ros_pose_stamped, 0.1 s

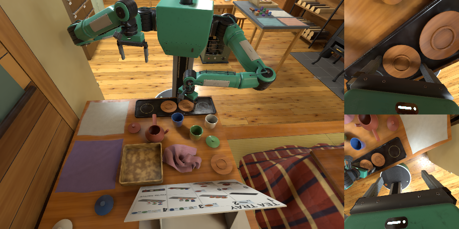R 461 -197 313, 0 0 -100, 0 -100 0, 110. L 444 87 18, -1 0 -100, -50 -87 0, 110. Base. Camera 1134 102 725, -64 -10 -76, -17 98 2
right_pose: {position: {x: 0.4607, y: -0.1972, z: 0.3134}, orientation: {x: -1.000, y: 0.000, z: 0.001, w: 0.000}}
right_gripper: {position: 0.1100}
left_pose: {position: {x: 0.4440, y: 0.0869, z: 0.0175}, orientation: {x: -0.967, y: 0.256, z: 0.005, w: 0.001}}
left_gripper: {position: 0.1100}
base: {forward: 0.0000, left: 0.0000, turn_left: 0.000}

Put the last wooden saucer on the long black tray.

right_pose: {position: {x: 0.4607, y: -0.1971, z: 0.3134}, orientation: {x: -1.000, y: 0.000, z: 0.000, w: 0.000}}
left_pose: {position: {x: 0.4448, y: 0.0866, z: 0.0207}, orientation: {x: -0.967, y: 0.256, z: 0.004, w: 0.000}}
